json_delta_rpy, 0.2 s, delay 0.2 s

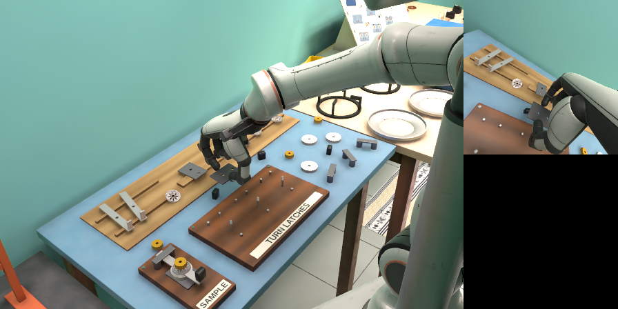R 517 145 67, -1 0 -100, 96 28 -1, 22, tips 24 37 155, 24 97 156, 9 63 89, -14 60 80, -31 59 73. Base. Camera -288 490 736, 75 -34 -57, -44 -90 -4

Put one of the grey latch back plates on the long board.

{"arm": {"position": {"x": -10.8, "y": 3.6, "z": 0.0}, "rotation": {"roll": -0.3, "pitch": 0.1, "yaw": -7.4}, "grip": 0.05}}
